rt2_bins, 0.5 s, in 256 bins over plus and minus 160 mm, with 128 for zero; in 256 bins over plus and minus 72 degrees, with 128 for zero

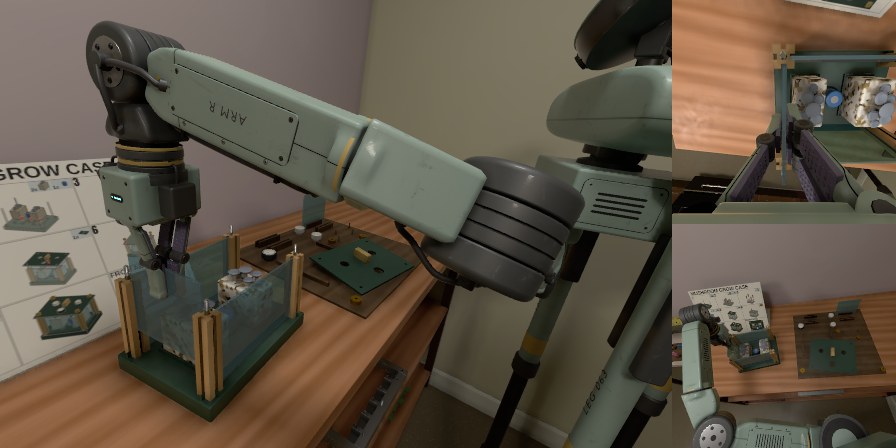R 695 320 168, 0 -1 -100, -11 -99 1, 3. Base. Camera 401 586 395, 27 -90 -34, -94 -32 11

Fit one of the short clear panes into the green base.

0 128 128 100 128 128 128 255 128 128 128
